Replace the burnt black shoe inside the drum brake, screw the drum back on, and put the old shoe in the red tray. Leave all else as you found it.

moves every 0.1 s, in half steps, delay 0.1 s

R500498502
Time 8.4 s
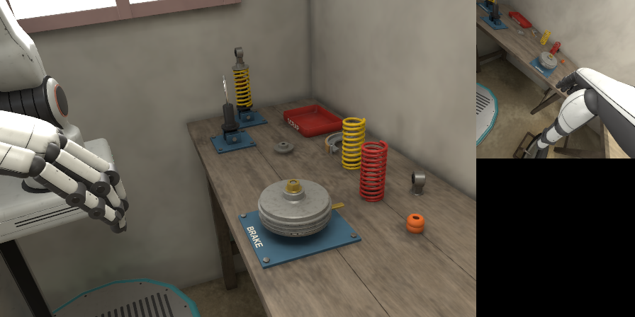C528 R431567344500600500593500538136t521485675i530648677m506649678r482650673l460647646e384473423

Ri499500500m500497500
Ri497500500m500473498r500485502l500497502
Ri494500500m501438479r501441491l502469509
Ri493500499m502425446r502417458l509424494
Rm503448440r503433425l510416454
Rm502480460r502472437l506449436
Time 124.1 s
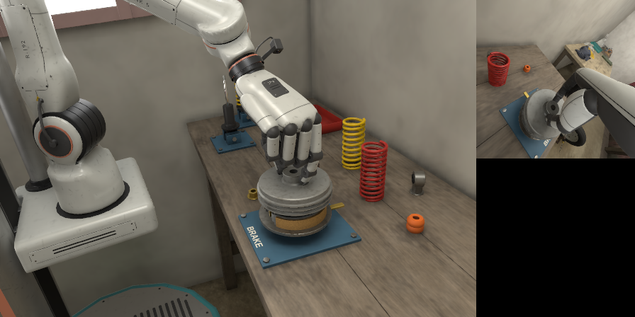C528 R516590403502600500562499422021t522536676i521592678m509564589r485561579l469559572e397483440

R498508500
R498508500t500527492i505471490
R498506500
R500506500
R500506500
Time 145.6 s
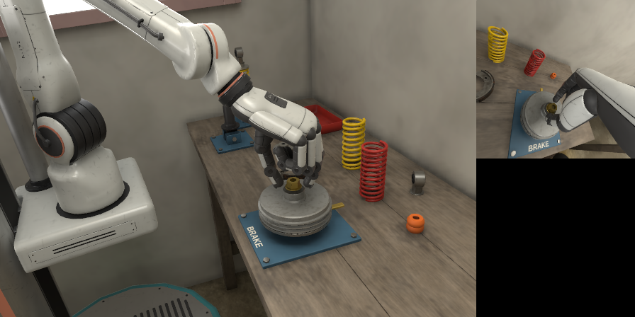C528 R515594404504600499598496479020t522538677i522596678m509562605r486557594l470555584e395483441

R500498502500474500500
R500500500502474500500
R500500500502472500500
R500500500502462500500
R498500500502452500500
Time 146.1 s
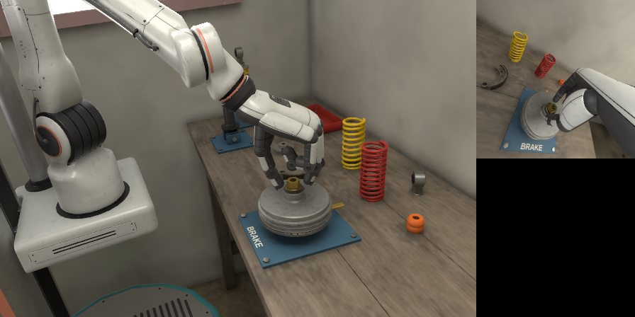C528 R515594404503600500600497505020t522538677i522596678m509562605r486557594l470555584e399483440

R500498498502448498500
R500500498502442498500
R500500498500428500500
R500500498500412502500
R500502498502404502500
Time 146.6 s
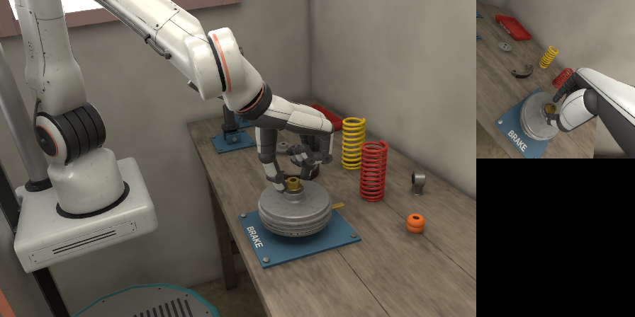C528 R516594404504600502580496560020t522538677i522596678m509562605r486557594l470555584e411484432

R498502498502396502500
R498502498502396504500
R500502500502400504500
R500504500502436506500
R498502500500476506500
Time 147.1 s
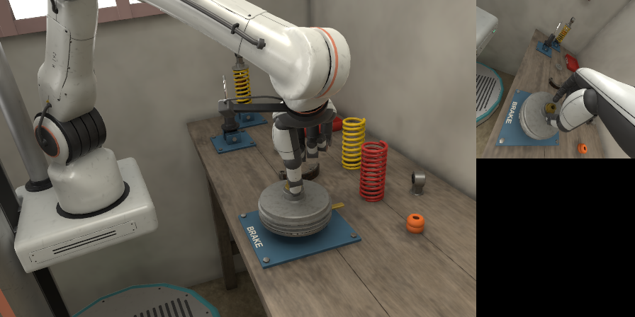C528 R516594404502600505500495600020t522538677i522596678m509562605r486557594l470555584e435494418

hold
hold
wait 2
R498498502
hold
hold
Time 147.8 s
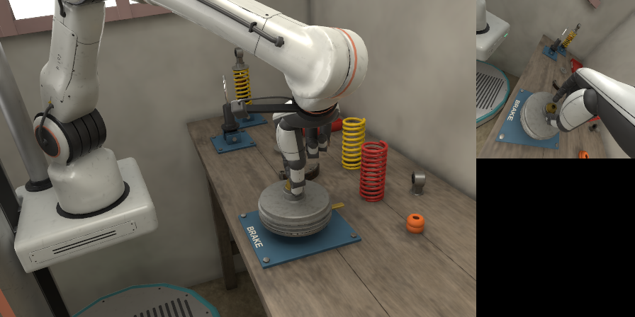C528 R515594404499600504496496600020t522538677i522596678m509562605r486557594l470555584e439496416

hold
Rt500506500i500493500
hold
Rt499505500i500493500
Rt499505500i500493500
Rt500505500i501493500
Rt500505500
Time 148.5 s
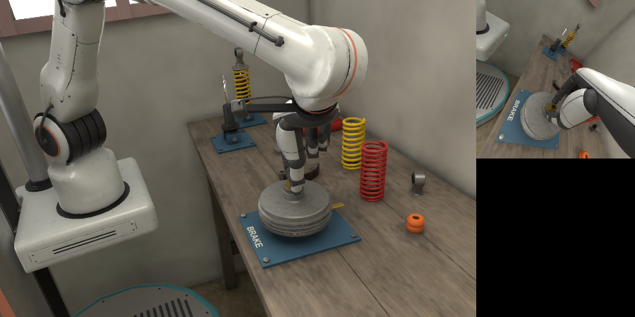C528 R515594404499600504496496600008t521545677i522587679m509562605r486557594l470555584e439496416

R498500502t501505498i501493497m500500499r500500499
Rt501511496i502487495m500500496r500500496l500501497
Rt502517494i503482493m500499495l501500496
Ri503483495m500500495r500500496l501501496
R498498500500520500500m500500495r500500496l501501496
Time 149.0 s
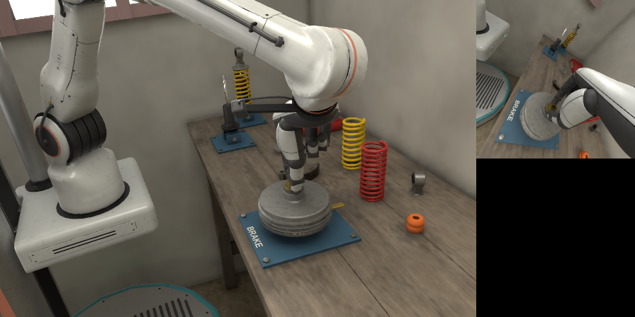C528 R515594404499600504496496600005t521547676i523584678m509562602r486557591l470556582e439496417

R496498500500562500500m500500496r500500496
R496498500500594500500m500500496r500501496l500501497
R494498502498606498500m500500496r500501496l500501497
R494498502498604498500m500500496r500501496l500501497
R496498502498598498500m500500496r499501496l500501497
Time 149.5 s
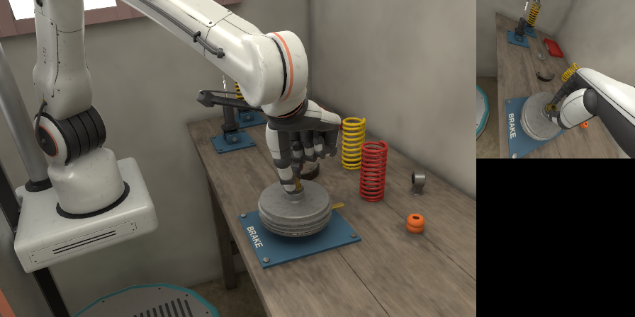C528 R515594404500600504553496585005t520547676i523584678m509562595r486558585l470558576e424488423

R496498502498590498500t505516495m500501496
R496498502496574496500r499502498l500501498
R496498502496560496500
R496500502498554498500
R496500504498550500500m500501499r500502499
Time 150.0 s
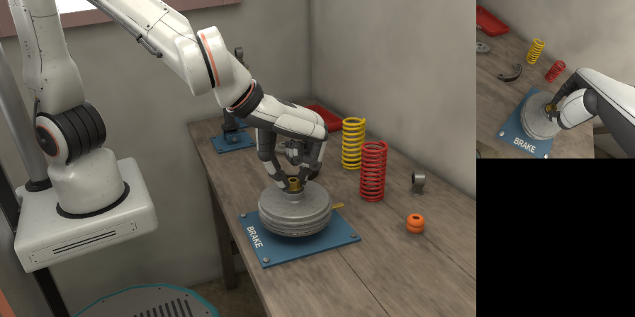C528 R515594404503600502597496524006t520547676i523584679m509563590r486560580l469559572e404483436

R496498504498540500500
R496500502498530500500
R496500502498526500500
R498500504498526502500
R498500502498526502500
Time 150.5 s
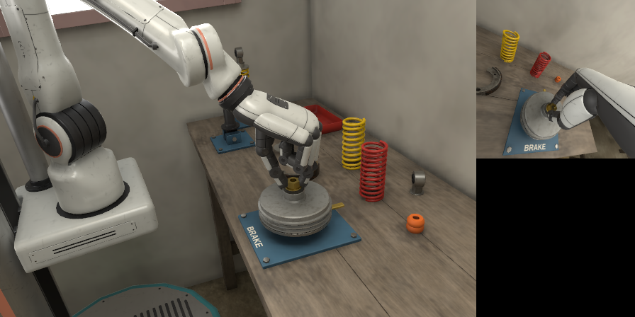C528 R515594404504600501599496488006t520547676i523585679m509564589r486561580l469559572e397483441

R496500502498526500500
R496500504500526500500
R498500504500526502500
R498500504498526502500t505515496i502483494
R498500504498528502500
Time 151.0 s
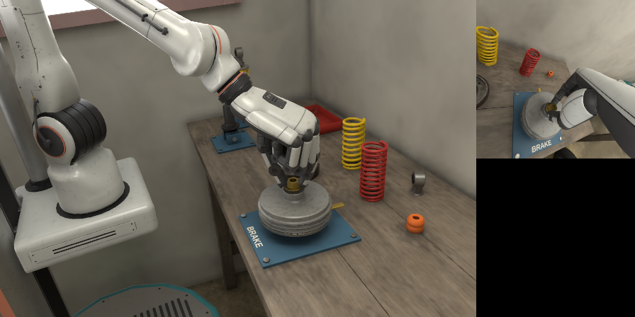C528 R515594404504600500593496464006t520547676i523585679m509564589r486561580l469559572e394483442

R498500502500528502500
R498500502500528500500
R498500504498528500500
R498500504498528502500
R500500502500528502500
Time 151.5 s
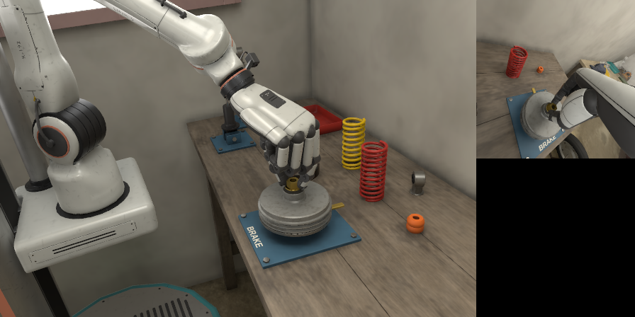C528 R515594404504600498581496441006t521548676i522585679m509564589r486561580l469559572e394483441

R500500502500536502500
R500500502500558502500
R500500502498576502500
R500500502498588502500
R502498502498594502500
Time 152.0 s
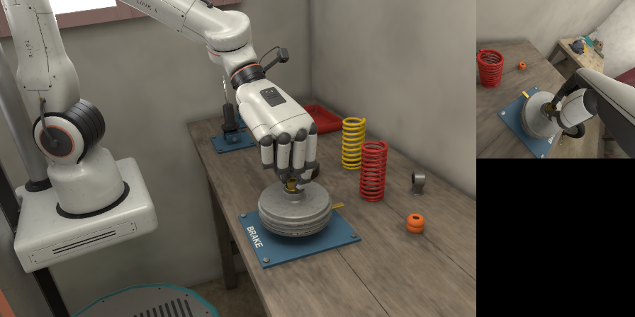C528 R515594404502600497546497411006t523547676i523585678m509564589r486561580l469559572e403483440

R502498502498598502500
R502498502500602502500
R504498500500604504500
R504498500500608504500
R502498500500608502500
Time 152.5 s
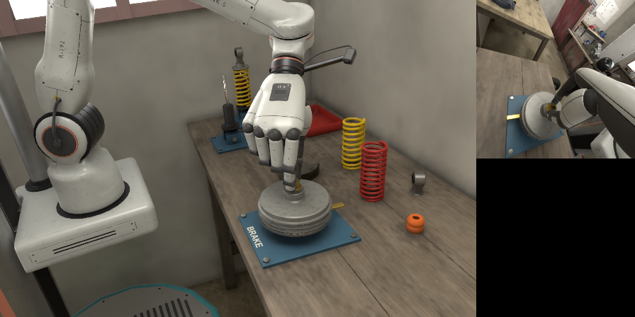C528 R515594404499600497456497410006t522547676i523585678m509564589r486561580l469559572e431489439

R502498498500604502500
R502500498502608502500
R500500498502608500500
R500498498502606500500
R500498498502608500500
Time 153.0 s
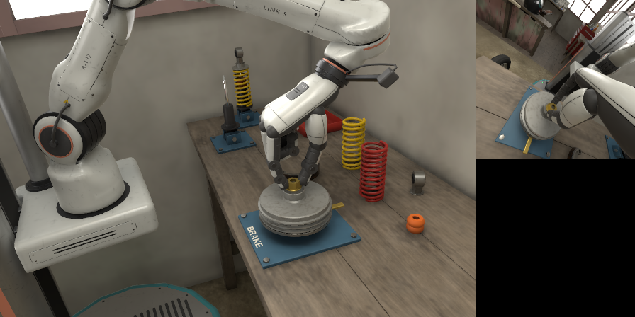C528 R515594404496600499401496489006t522547676i523585678m509564589r486561580l469559572e453502430

R500498498502582500500
R498498498502540500500
hold
hold
Rt502512497i502487496
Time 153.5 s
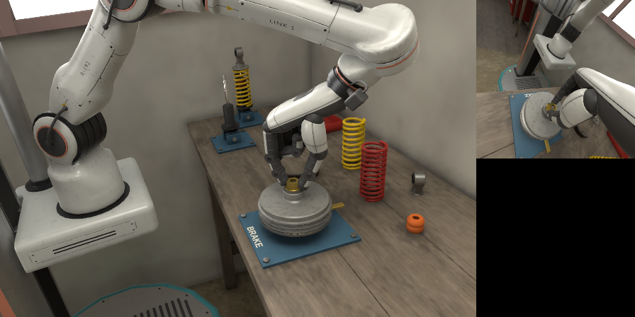C528 R515594404496600502411495546006t523547676i523585678m509564589r486561580l469559572e455505422

Rt501504499i501496499
Rt500499500i500501500
R498498500500498500500t500499500i500501500
Rt500498500i499501500
R498498500500490500500t500498500i499502500
R498500500500454498500t500494500i499506499m500499502r500499502l500499502
R498500502500416498500t500493500i500508499m500501505r500500505
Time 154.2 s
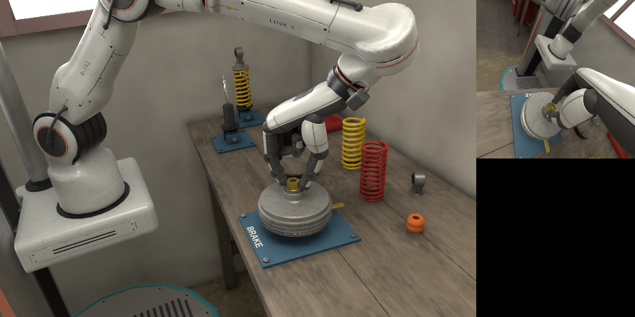C528 R515594404496600502409495542010t522545677i522588679m509564589r486561580l469559572e455505422

R498498504500398500500i500506500m500500507r500499506l501497507
R498496504498394500500t499498500m500496508r500499504l501499504
R498496502498394500500m499498509r500496506l501498508
R498496502498392500500m499500507r500498507
R496496500498392500500m500502505r500498505l501499505
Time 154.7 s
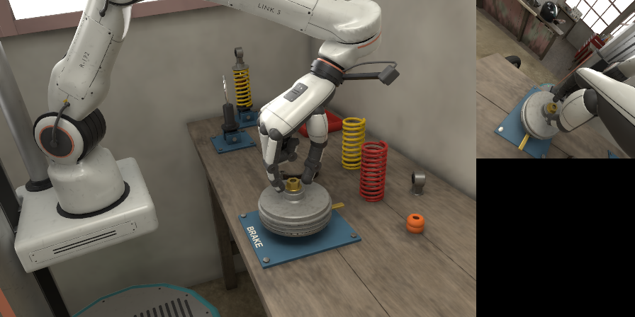C528 R515595404497600500411497455019t521538677i522596678m509561600r486559587l469556579e448498434

R496496502498392498500m500500503r500500503
R496496502500394498500
R496496502500396498500r500500501
R496496502500398498500
R496496502500402496500
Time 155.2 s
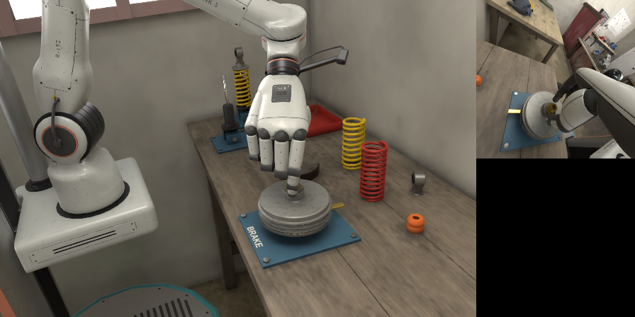C528 R515595404498600497490497401020t521538677i522596678m509562605r486557593l470555584e422486440

R496498500500410496500
R496498502500418496500
R498498502502426496500
R498496500502446496500
R498496498500464496500
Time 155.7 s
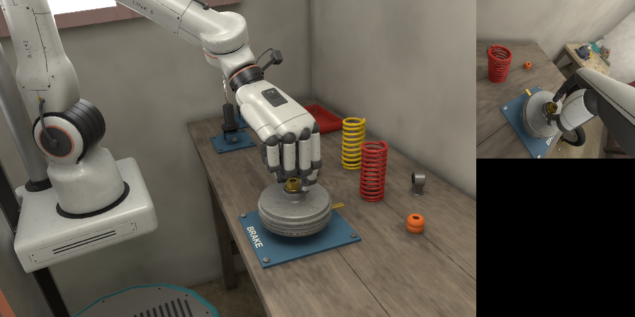C528 R515595404501600498567497426020t521538677i522596678m509562605r486557593l470555584e398483440

R498498498500472498500
R498500500502474498500
R500498500502474498500
R500498498500474498500
R498498498500474500500
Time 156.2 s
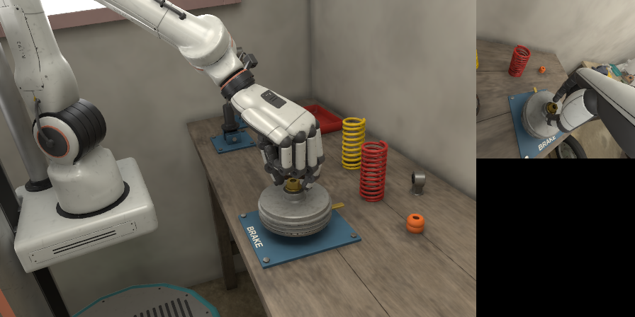C528 R515594404503600498586497449020t521538677i522596678m509562605r486557593l470555584e394483441

R498500500502474500500
R500500500502474500500
R500500500500474500500
R500498500500474498500
R498498500502474498500
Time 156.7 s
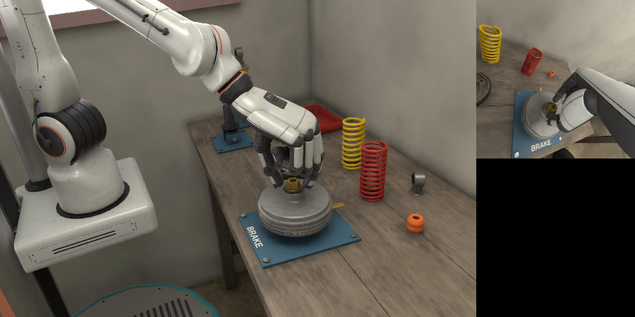C528 R515595404503600499596497471020t521538677i522596678m509562605r486557593l470555584e395483441

R500498500502476500500
R500498500502476500500
R500500500500474500500
R500500500500472500500
R500500500502462500500
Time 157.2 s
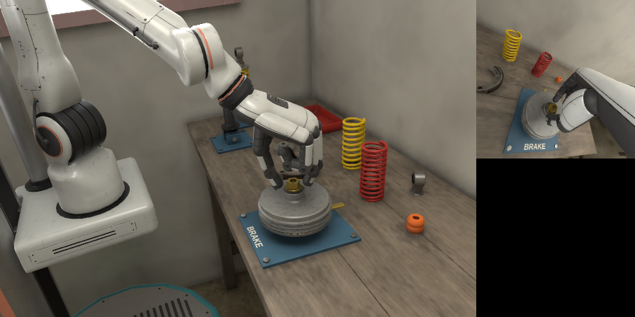C528 R515594404503600500600497495020t521538677i522596678m509562605r486557593l470555584e398483440

R498500500502452500500
R500500498502448498500
R500498498502444498500
R500500498502428500500
R500502500502414502500
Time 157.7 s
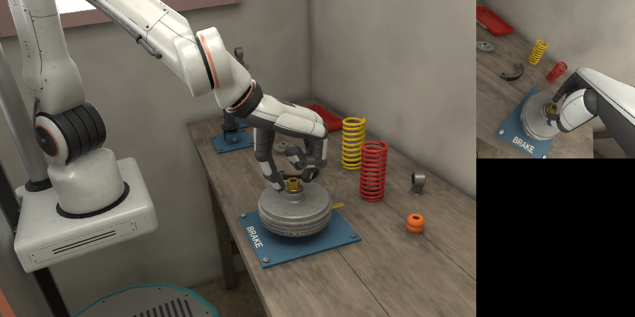C528 R515594404504600501592495539020t521538677i522596678m509562605r486557593l470555584e407484434

R500502498502404502500
R498502498502398502500
R498502498502396502500
R500502500500398504500
R500502500500430506500
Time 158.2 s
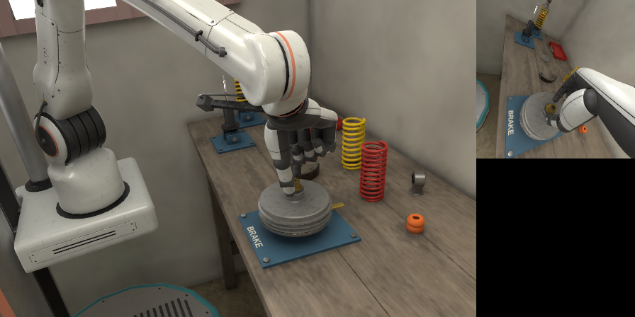C528 R515594404503600504527495596020t521538677i522596678m509562605r486557593l470555584e430491420

R500502500500472506500
hold
hold
Rt500502500i499497500
Rt500505500i499494500
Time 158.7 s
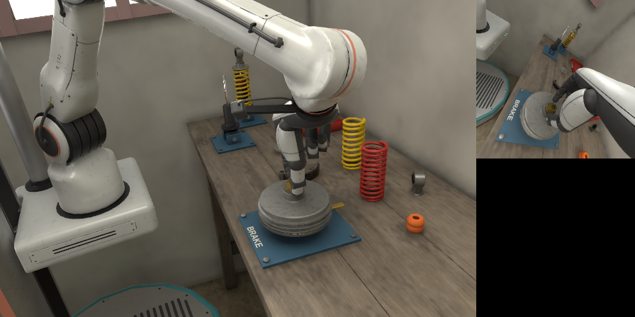C528 R515594404500600504495496600020t521538677i522596678m509562605r486557593l470555584e439496417

Ri500493499
Rt500504500i501493499
Rt500504500i501494500
Rt500504500
Rt500504500i499500500
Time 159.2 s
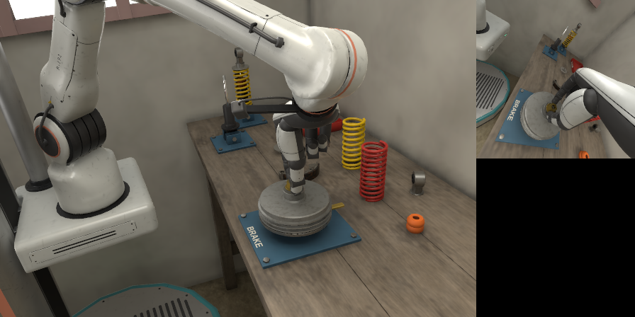C528 R515594404500600504496496600009t521544677i522587678m509562605r486557593l470555584e439496417

Rt500503499i500495498
Rt501509497i502489496m500500496r500501497l500501497
Rt501514495i502484495r500500496l501501496
R498498500500502500500t501515496i502484495m500500495r500500496
R496498500500536500500t501514496m500500495r500500496l501501496
R496498502500578500500r500500496
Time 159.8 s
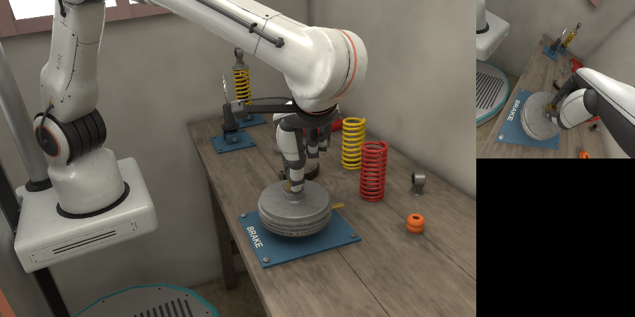C528 R515594404499600504496496600005t521547676i522585678m509562601r486557590l470556581e439496417

R496498500500600498500m500500496r500501496l500501497
R496498502500606498500m500500496r500501496l500501497
R496498502498604498500
R496498502498598498500m500500496r499501496l500501497
R496498502498586498500
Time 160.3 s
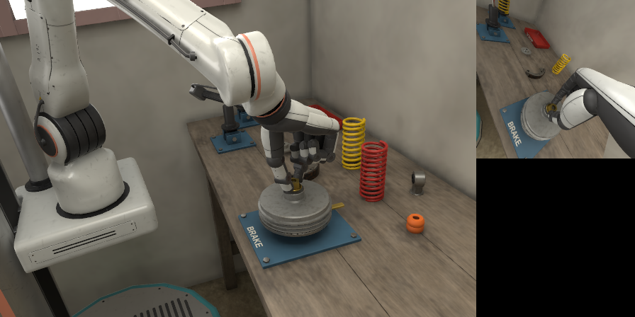C528 R515595404501600504573497568006t520546676i522584678m509562595r486558583l470558576e418486427

R496498502498566496500t503514496m500501496r499501497l500501497
R496498502496556498500
R496500502496552500500t504514496m500501498r500502499
R496500502498546500500
R496500502498536498500
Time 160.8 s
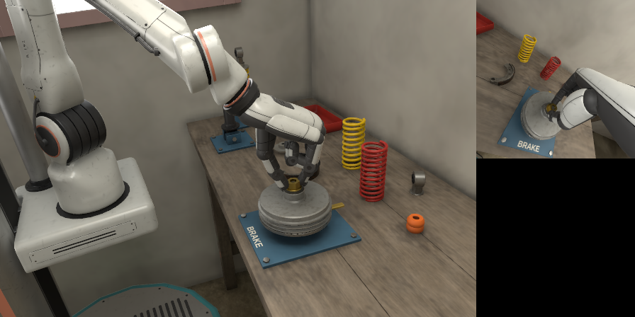C528 R515594404503600502599497510006t520547676i522584678m509564590r486559580l469559572e402483438

R496500502498528500500
R496500502498526500500
R496500502498526500500
R496500502498526500500
R498500502498526502500
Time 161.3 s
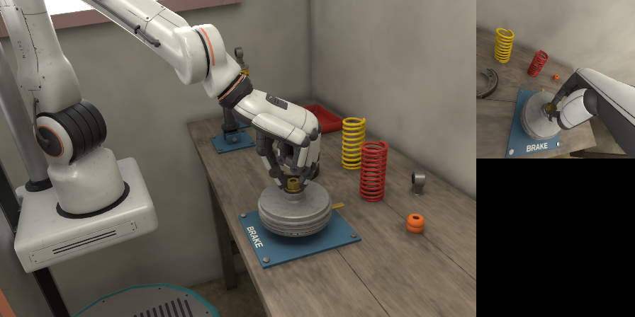C528 R515594404504600500598496481006t521547676i522585678m509564589r486560580l469559572e396483441

R498500504500524502500
R498500504500524500500
R496500502498526500500
R496500502498528502500
R498500502500528502500
